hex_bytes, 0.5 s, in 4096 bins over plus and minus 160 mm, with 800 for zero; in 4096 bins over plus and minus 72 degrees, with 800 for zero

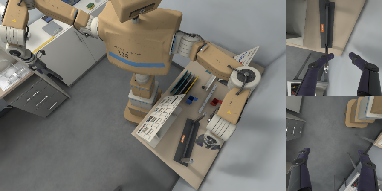R -619 681 462, 0 100 0, 95 0 -31, 126, tips 0 -74 146, 0 74 147. L 289 803 53, 10 99 -13, 94 -14 -30, 39, tips 0 48 146, 0 -8 147. Base. Camera 1149, -5 91 41, 100 5 0

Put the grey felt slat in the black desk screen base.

8078027FE8008008000008008008008008008008098007FC800800800AF68008008008008008008157D28EC
